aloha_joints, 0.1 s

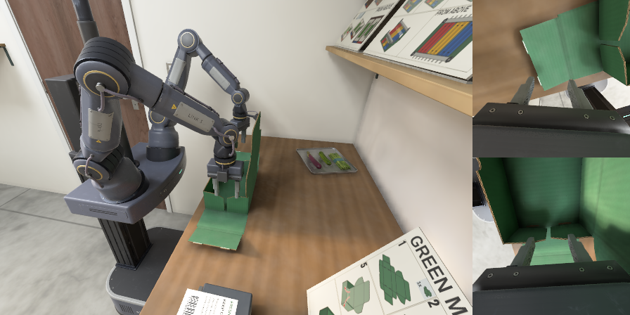R joints -5 33 14 105 -35 53 -50, 441 -121 912, 1 0 -100, 100 0 1, 60. L joints 2 21 -5 111 -21 49 -14, 409 261 916, -1 -5 -100, -38 -92 5, 60. Torso joints 500. Base. Camera 593 -679 1381, -18 85 -50, 98 21 0
[0.031, 0.361, -0.081, 1.944, -0.372, 0.847, -0.247, 0.55, -0.079, 0.584, 0.248, 1.838, -0.603, 0.925, -0.867, 0.54, 0.500, 0.000, 0.000, 0.000]

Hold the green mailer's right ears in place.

[0.153, 0.427, -0.128, 1.877, -0.288, 0.795, -0.250, 0.55, -0.078, 0.594, 0.241, 1.850, -0.611, 0.910, -0.860, 0.55, 0.499, 0.000, 0.000, 0.000]
